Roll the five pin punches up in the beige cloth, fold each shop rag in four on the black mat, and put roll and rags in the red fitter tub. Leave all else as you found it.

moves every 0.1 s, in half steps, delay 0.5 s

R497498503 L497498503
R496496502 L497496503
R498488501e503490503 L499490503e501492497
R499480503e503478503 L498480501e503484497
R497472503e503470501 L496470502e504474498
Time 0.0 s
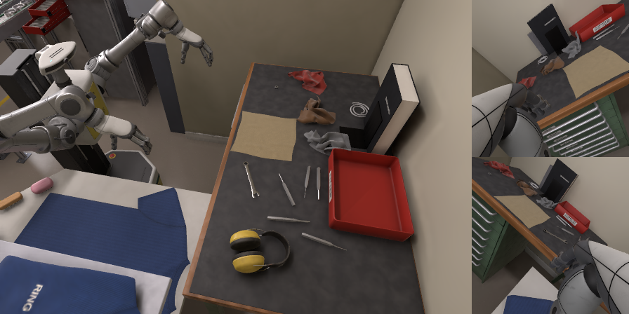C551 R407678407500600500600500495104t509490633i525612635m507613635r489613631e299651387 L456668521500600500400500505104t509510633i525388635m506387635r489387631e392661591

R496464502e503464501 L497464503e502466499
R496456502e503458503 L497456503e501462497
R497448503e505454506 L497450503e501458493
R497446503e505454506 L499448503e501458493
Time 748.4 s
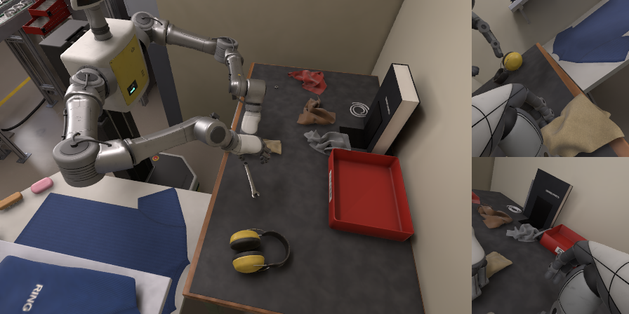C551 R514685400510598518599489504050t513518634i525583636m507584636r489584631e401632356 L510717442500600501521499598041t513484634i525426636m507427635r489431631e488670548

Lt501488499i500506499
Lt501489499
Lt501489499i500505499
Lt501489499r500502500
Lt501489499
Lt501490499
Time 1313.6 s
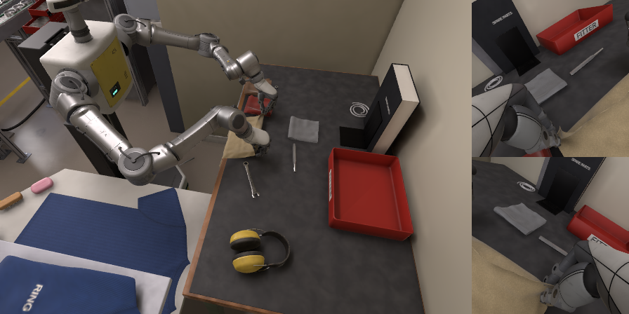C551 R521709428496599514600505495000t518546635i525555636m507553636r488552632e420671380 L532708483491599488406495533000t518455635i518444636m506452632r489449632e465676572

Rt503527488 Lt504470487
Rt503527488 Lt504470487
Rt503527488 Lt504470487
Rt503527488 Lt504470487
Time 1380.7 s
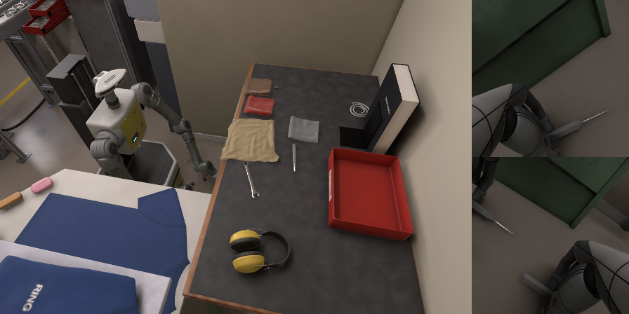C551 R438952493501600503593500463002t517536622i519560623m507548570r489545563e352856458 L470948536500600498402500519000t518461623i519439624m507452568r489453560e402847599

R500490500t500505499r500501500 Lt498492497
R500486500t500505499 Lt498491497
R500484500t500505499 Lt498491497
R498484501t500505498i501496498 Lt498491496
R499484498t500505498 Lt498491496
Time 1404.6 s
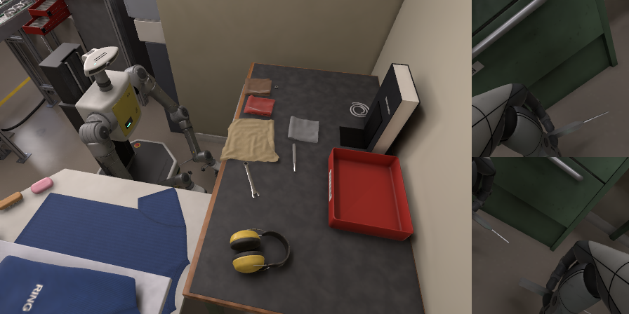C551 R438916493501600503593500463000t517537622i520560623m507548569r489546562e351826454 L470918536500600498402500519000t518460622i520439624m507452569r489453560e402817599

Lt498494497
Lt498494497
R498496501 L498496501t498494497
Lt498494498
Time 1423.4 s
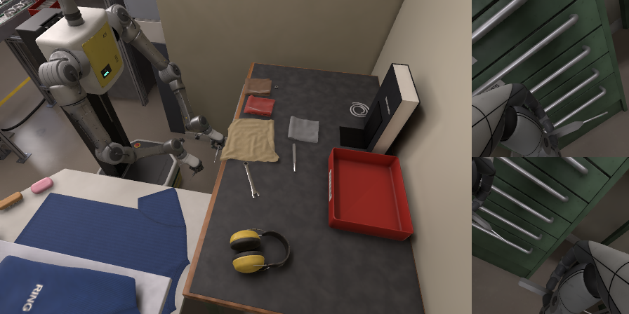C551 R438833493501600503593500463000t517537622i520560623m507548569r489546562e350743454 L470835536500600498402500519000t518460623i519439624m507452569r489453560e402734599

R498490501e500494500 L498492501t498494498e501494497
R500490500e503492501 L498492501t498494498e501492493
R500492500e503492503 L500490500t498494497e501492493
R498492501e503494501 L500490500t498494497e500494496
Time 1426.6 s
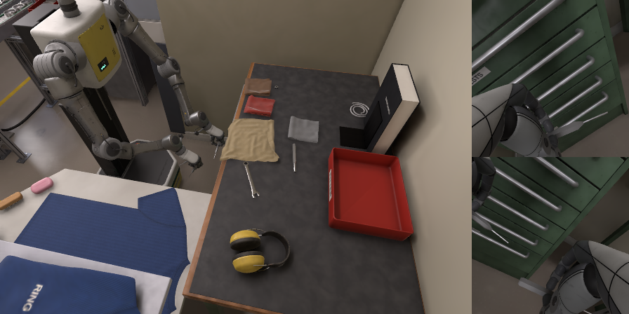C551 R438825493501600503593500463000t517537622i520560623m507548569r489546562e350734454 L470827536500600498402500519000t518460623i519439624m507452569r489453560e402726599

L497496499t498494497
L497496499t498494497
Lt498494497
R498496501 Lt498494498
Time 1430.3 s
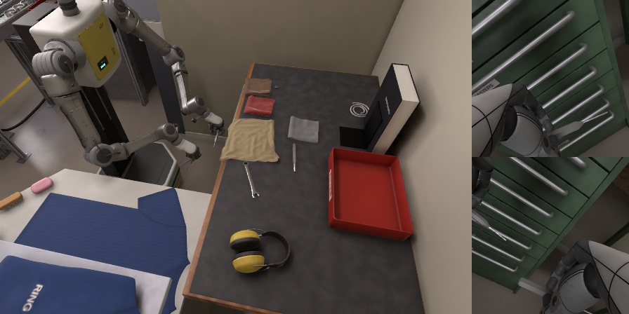C551 R440795488504600503594497465000t517537622i520560623m507548569r489546562e347728438 L471796534502600497402502519000t518460623i519439624m507452569r489453560e410716616

R506448493e513486481 L502446495499500498500t498494498e519480509
R507448492499498498500e512486483 L502446495t498494497e517482508
R507448492500498496500e512488483 L500448496499500498500t498494497e514484507
R507446492500498496500 L503446497498500496500t498494497e514484507
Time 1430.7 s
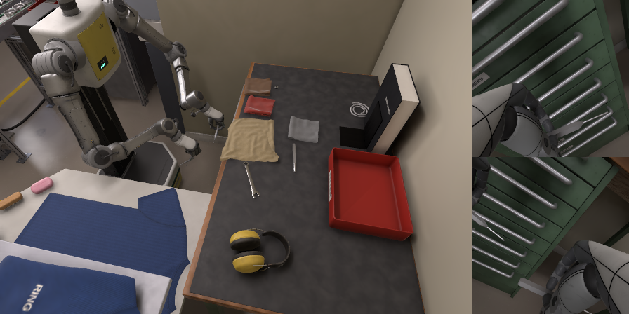C551 R441784486505600503594496466000t517537622i520560623m507548569r489546562e348726434 L472785533503600497402503519000t518460622i519439624m507452569r489453560e412713619

R507448490498498496500 L505446496498500496500t498494498e516484506
R509448491498498496500 L502446495498500496500t498494498e515484504
R511448491501498497500 L502448495t498494498e514484502
R512446488500496496500 L502448495498502496500t498494498e514482502
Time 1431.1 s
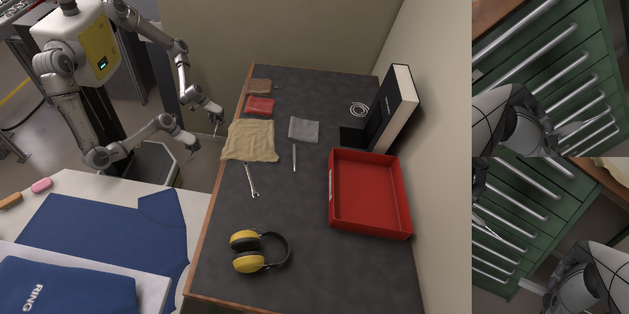C551 R443772484507600504594494467000t517537622i520560623m507548569r489546562e350723430 L473772532504600496402505519000t518461622i519439624m507452569r489453560e416709622

R512448488 L502448495t498494497
R513446490498498496500 L504446494498500496500t498494497
R516446491500498496500 L505446496498500496500t498494497
R517448488500496496500 L504448494500500496500t498494498
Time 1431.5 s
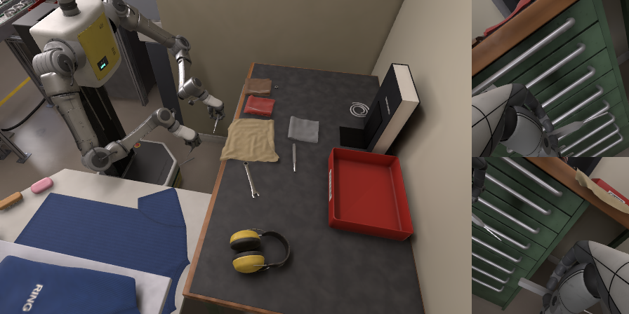C551 R445762482510599503595492469000t517537622i520560623m507548569r489546562e352720426 L474762530507600494402508519000t518461623i519439624m507452569r489453560e418705623

R517448490 L505448496500500496500t498494498e519480498
R517448490501498497500e527476483 L504448494t498494498e520476500
R517448490501496497500 L505448496499502498500t498494498e519478498
R519448489498496496500 L505450496499502498500t498494497e517480499
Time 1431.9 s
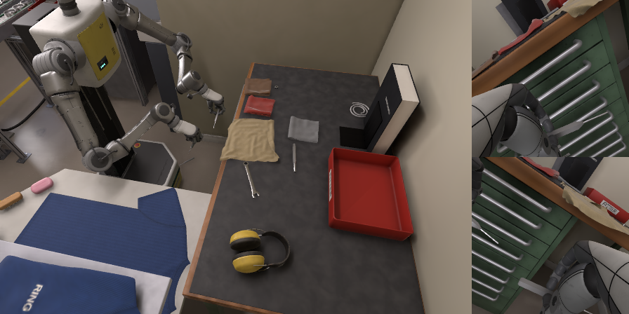C551 R448751479513599503595489471000t517537622i520560623m507548569r489546562e355717423 L475751529509599493402511519000t518461622i519439624m507452569r489453560e421702624

R520448491 L505450496t498494497e518478496
R521448493502498499500 L507448497t498494497e518476496
R521450493502496499500 L507450497500502500500t498494498e518476496
R522450494 L507450497t498494498e518476496
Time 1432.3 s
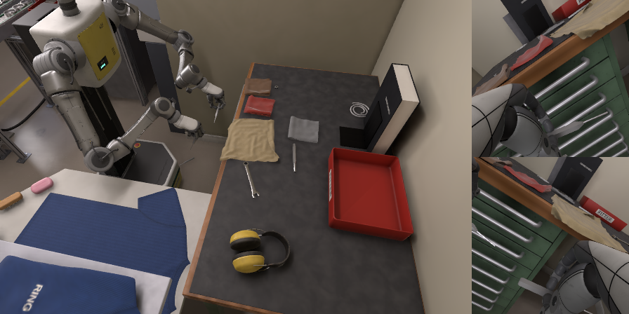C551 R453740477515599504595487473000t517537622i520560623m507548569r489546562e360712419 L476740528512599493403513519000t518461623i519439624m507452569r489453560e425698623

R524450495500498500500 L510450498500502500500t498494498e519474498
R524450495501496502500 L511450499t498494497e521470497
R524452495503496501500 L513452499501502502500t498494497
R526450495503498501500 L514452498502504504500t498494497
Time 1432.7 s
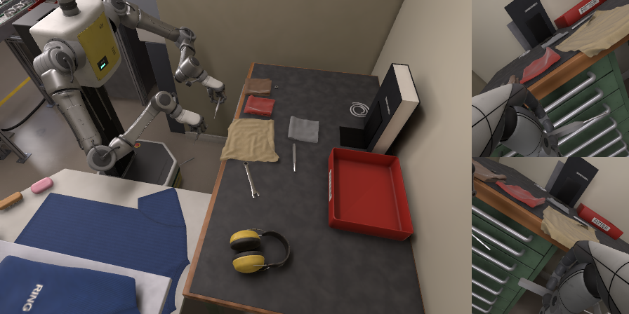C551 R458729475516599505596486475000t517537622i520560623m507548569r489546562e366707417 L478729527513599492403514520000t518461622i519439624m507452569r489453560e428693623

R525456493502498504500 L514456498500504504500t498494498
R524460495502498504500 L514460498500502504500t498494498
R523464496501498502500 L514464498t498494498
R520468495501498502500 L513470499501502502500t498494498
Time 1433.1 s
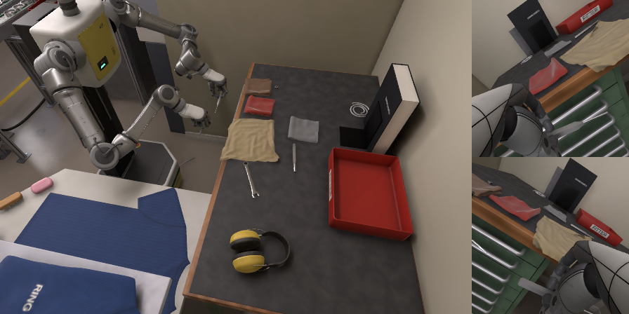C551 R463719473515599506596487478000t517537622i520560623m507548569r489546562e373701416 L480719526512599492403514522000t518461622i519439624m507452569r489453560e433687622

R516474497501498502500 L510474498501502502500t498494498
R513476499 L506476499t498494497
R508482498 L504482500t498494497
R506486499 L504486500500500500500t498494497
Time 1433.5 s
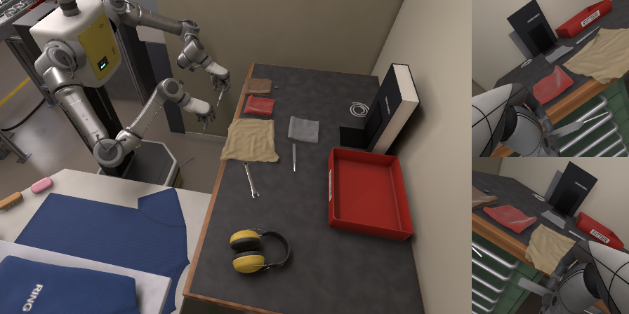C551 R469710472513599508597489479000t517537622i520560623m507548569r489546562e379696416 L484710526509599492403510524000t518461622i519439624m507452569r489453560e436682621

R503492501501500502500 Lt498494498
R500496500 L498496501t498494498
Lt498494498
Lt498494497
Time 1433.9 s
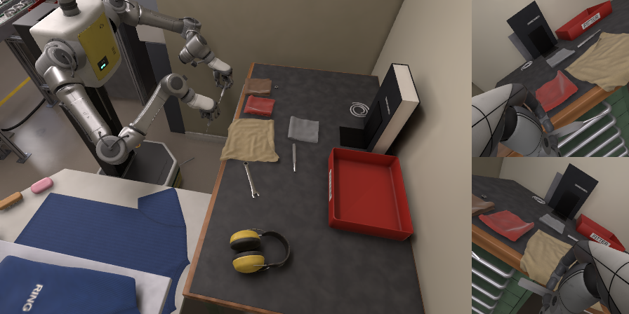C551 R473706471512599508597490480000t517537622i520560623m507548569r489546562e383693416 L486706525508599493404509525000t518460622i519439624m507452569r489453560e438679620

Lt498494497
Lt498494497
R496498502 Lt498494498
Lt498494498
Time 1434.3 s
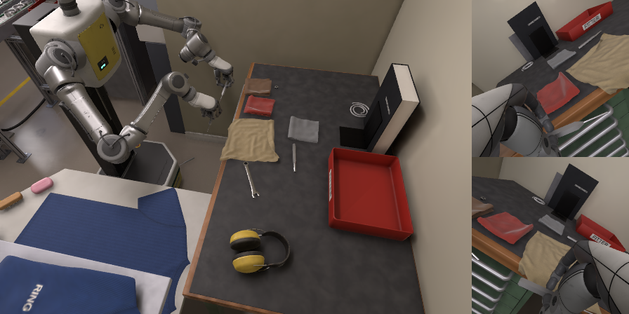C551 R474704471511599509598491480000t517537622i520560623m507548569r489546562e384692416 L487705525507599493404509525000t518461622i519439624m507452569r489453560e438678620

Lt498494498
Lt498494498
Lt498494497
Lt498494497
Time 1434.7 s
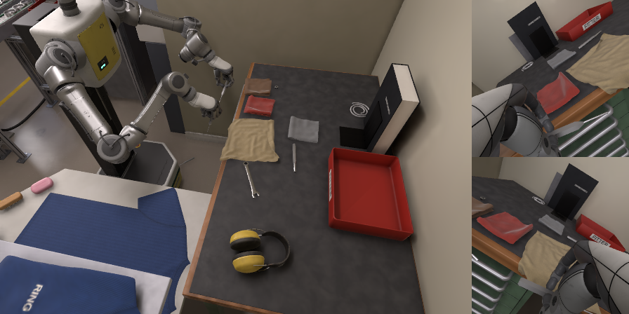C551 R474704471511599509598491480000t517537622i520560623m507548569r489546562e384692416 L487705525507599493404509525000t518461622i519439624m507452569r489453560e438678620

Lt498494497
Lt498494498 B501499500
Lt498494498 B502498500
Lt498494498 B503497500
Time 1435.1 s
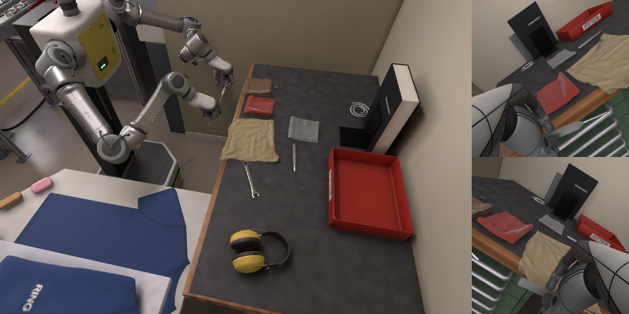C551 R473705471511599509598491480000t517537622i520560623m507548569r489546562e383692416 L487705525507599493404509525000t518461623i519439624m507452569r489453560e438678620

L497498499t498494498 B504496500
Lt498494497 B506495500
Lt498494497 B507494500
Lt498494497 B508493500
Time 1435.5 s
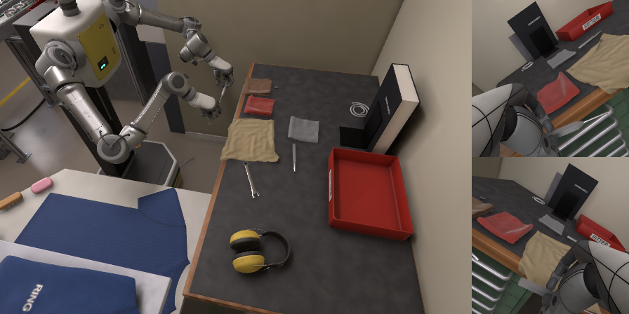C551 R474704471511599509598491480000t517537622i520560623m507548569r489546562e384692415 L487705525507599493404509525000t518461622i519439624m507452569r489453560e438678619

Lt498494498 B509492500
Lt498494498 B509491500
Lt498494498 B510490500
Lt498494497 B511490500
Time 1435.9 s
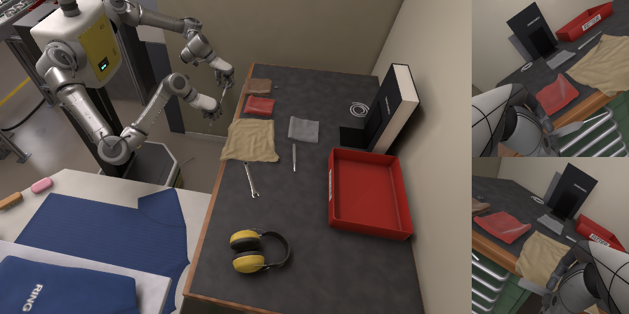C551 R475704469511599509598491480000t517537622i520560623m507548569r489546562e386692413 L489705522507599493404509525000t518461622i519439624m507452569r489453560e440678617

Lt498494497 B511489500
R498498501 Lt498494497 B511489500
Lt498494498 B512489500
Lt498494498 B512489500
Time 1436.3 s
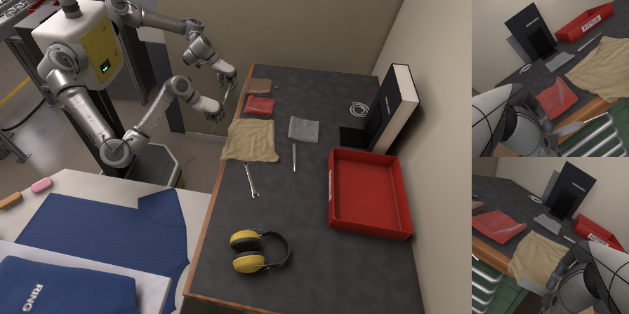C551 R478705464511599509598491480000t517537622i520560623m507548569r489546562e389692408 L492705518507599493404509525000t518461622i519439624m507452569r489453560e443678612

Lt498494498 B512488500
Lt498494498 B512489499
Lt498494498 B512489499
Lt498494497 B511490500
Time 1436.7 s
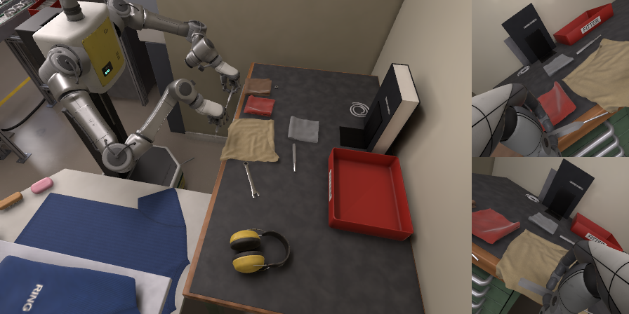C551 R482705459511599509598491480000t517537622i520560623m507548569r489546562e393692403 L496705512507599493404509525000t518461622i519439624m507452569r489453560e447678607

Lt498494497 B510490501
Lt498494497 B510491500
Lt498494498 B509491500
Lt498494498 B508492500
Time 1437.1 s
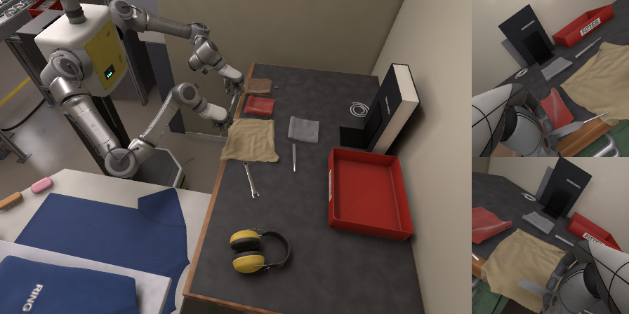C551 R486705453511599509598491480000t517537622i520560623m507548569r489546562e397692397 L500705506507599493404509525000t518461622i519439624m507452569r489453560e452678601

Lt498494498 B507493500
Lt498494497 B506494500
Lt498494497 B505496500
Lt498494497 B504497500
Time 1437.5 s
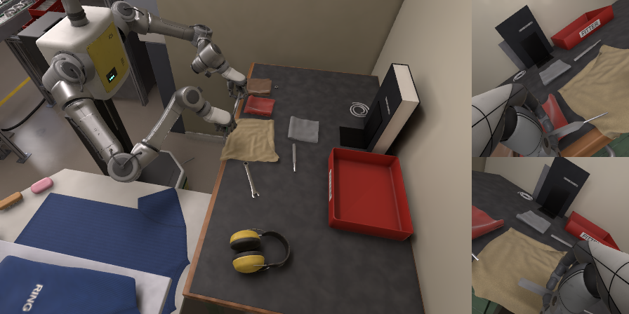C551 R490704447511599509598491480000t517537622i520560623m507548569r489546562e400692392 L504705501507599493404509525000t518461622i519439624m507452569r489453560e455678596

Lt498494498 B503497500
Lt498494498
Lt498494498
Lt498494498
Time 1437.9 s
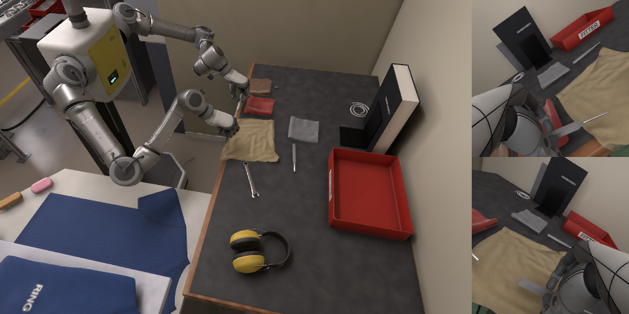C551 R492705444511599509598491480000t517537622i520560623m507548569r489546562e403692389 L506705498507599493404509525000t518461622i519439624m507452569r489453560e457678593

Lt498494497
Lt498494497
Lt498494497
Lt498494498
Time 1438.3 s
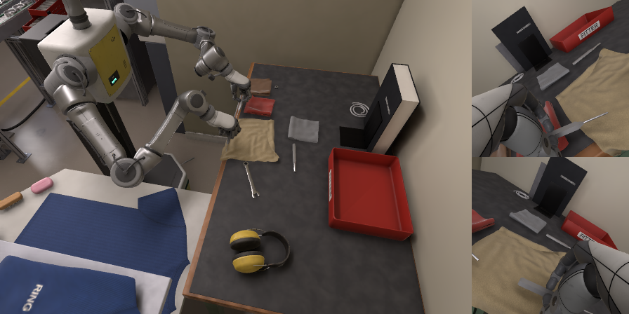C551 R493705443511599509598491480000t517537622i520560623m507548569r489546562e403692388 L507705497507599493404509525000t518461622i519439624m507452569r489453560e458678592

Lt498494498
Lt498494498
Lt498494497
Lt498494497
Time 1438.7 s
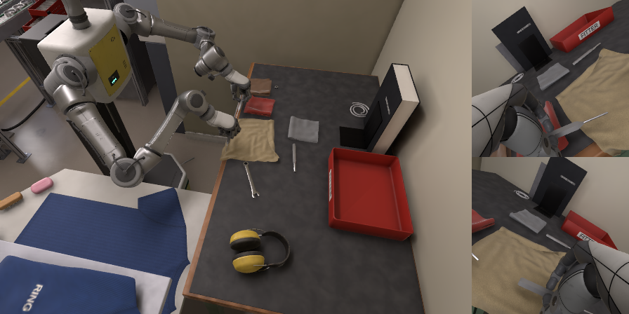C551 R493705444511599509598491480000t517537622i520560623m507548569r489546562e403692388 L507705497507599493404509525000t518461622i519439624m507452569r489453560e458678592

R499498503 Lt498494497
R503498503 L500498504t498494498
R506498504 L501498506t498494498
R510498507 L503498507498498501500t498494498
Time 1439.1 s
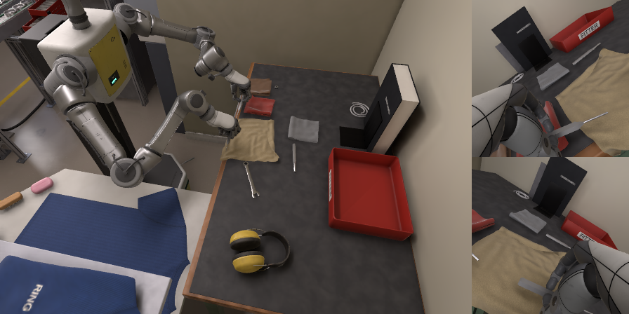C551 R493704444511599509598491480000t517537622i520560623m507548569r489546562e403692388 L507705497507599493404509525000t518461622i519439624m507452569r489453560e458678592

R515498509501500502500 L504496509t498494498
R519500509 L506496513498498501500t498494498
R523500512 L507498515t498494497
R526500513500500500500 L508498514498498501500t498494497
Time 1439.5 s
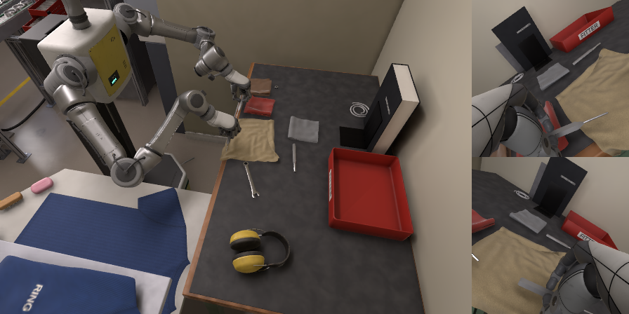C551 R494705444511599509598491480000t517537622i520560623m507548569r489546562e404692389 L507705498507599493404509525000t518461622i519439624m507452569r489453560e458678593

R528500514 L509496516496498502500t498494497
R530500513501502502500 L509496516t498494498
R529500511 L510498517496498502500t498494498
R529500511501500502500 L508498518t498494498
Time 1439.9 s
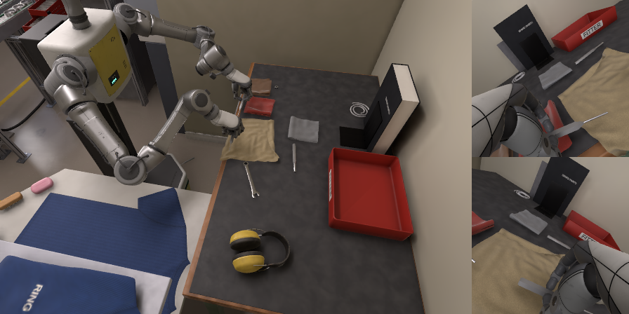C551 R498705445509599509598493480000t517537622i520560623m507548569r489546562e407692391 L508705500507599492403509524000t518461623i519439624m507452569r489453560e457678594

R528500514 L507498516499498503500t498494497
R528500514500500500500 L508496514498498501500t498494497
R528500514498500501500 L509496516496498502500t498494497
R527504512499500503500 L510498517496498502500t498494498
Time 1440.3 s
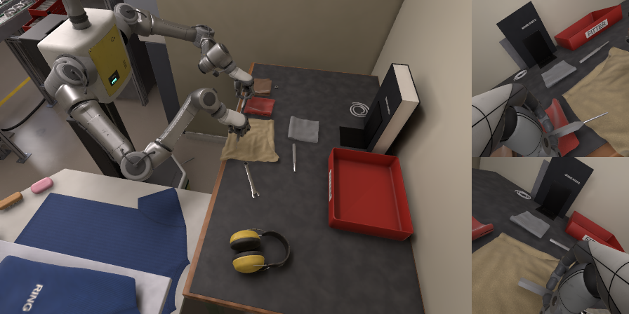C551 R505706448508599509598494479000t517537622i520560623m507548569r489546562e413690396 L511704503506599490403508522000t518461622i519439624m507452569r489453560e456678597

R529504511501502502500 L509498516496498502500t498494498
R528506509 L511498515496498502500t498494498
R527508507500502500500 L511498515499496503500t498494498
R526510508 L510498513499496503500t498494497
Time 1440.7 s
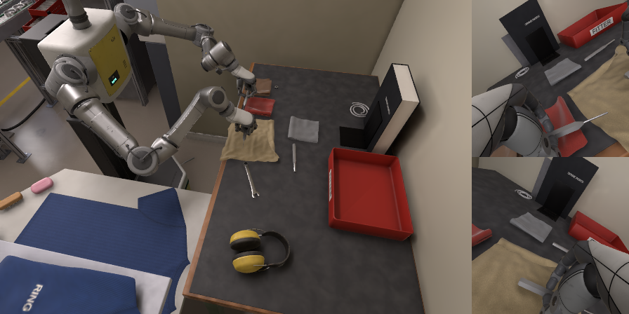C551 R511707451506599509598496479000t517537622i520560623m507548569r489546562e418689400 L513705506504599488402507521000t518461622i519439624m507452569r489453560e455678600

R526512508500502500500 L512498512496496502500t498494497
R527512510501502502500 L512500512495496502500t498494497
R526512508 L514500511495496504500t498494498
R523514507498502501500 L514498511497496503500t498494498
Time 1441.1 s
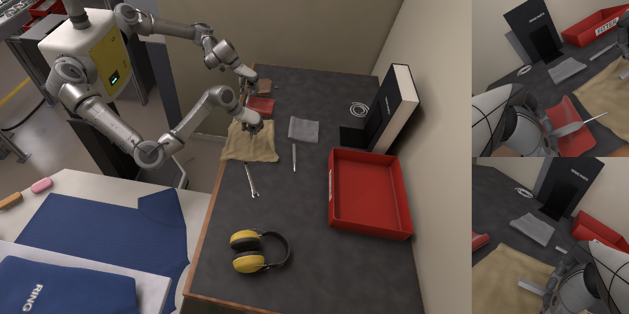C551 R518708453505599509598498478000t517537622i520560623m507548569r489546562e422687405 L516705509503599486402505519000t518461622i519439624m507452569r489453560e455677602

R519518507 L513498509497494503500t498494498
R511518504 L512500508496494502500t498494498
R505518502e503500507 L509500505496496502500t498494497
R500516500 L506498504t498494497
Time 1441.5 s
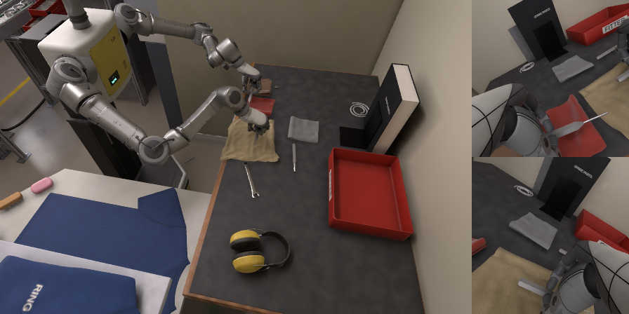C551 R525712455503599510597500477000t517537622i520560623m507548569r489546562e426686410 L519705512501599483401503516000t518461622i519439624m507452569r489453560e454677603

R497512499 L504496505498498501500t498494497
R496510500 L503496503t498494498
R497504499 L501498502t498494498
Lt498494498
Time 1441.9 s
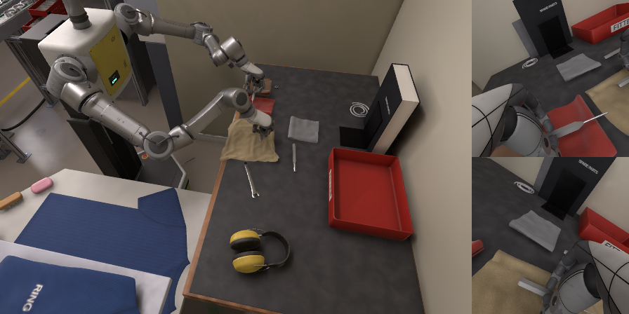C551 R529717456502600509597500476000t517537622i520560623m507548569r489546562e427686413 L523706514499598480401501512000t518461622i519439624m507452569r489453560e454677603

Lt498494498
Lt498494497
Lt498494497
Lt498494497
